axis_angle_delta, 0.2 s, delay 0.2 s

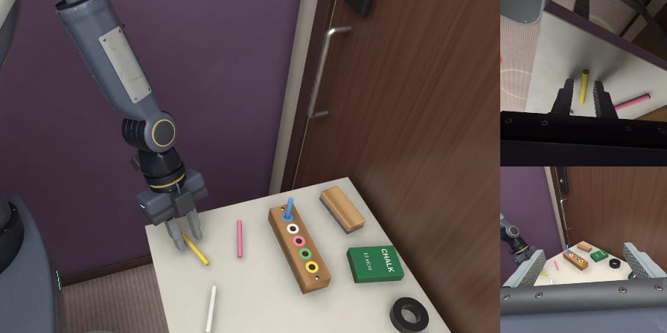R 382 -318 1144, 66 74 -15, 75 -67 1, 110. L 398 96 819, 15 -39 -91, 93 36 0, 28. Camera 318 -329 1490, 28 62 -74, 94 -34 7

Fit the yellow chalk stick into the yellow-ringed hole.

right position: 0.0 0.0 0.0; rotation: -0.19 -0.98 -0.01 0.1
left position: 0.0 0.0 -0.3; rotation: -0.13 0.90 0.42 0.2; gripper: 2.1
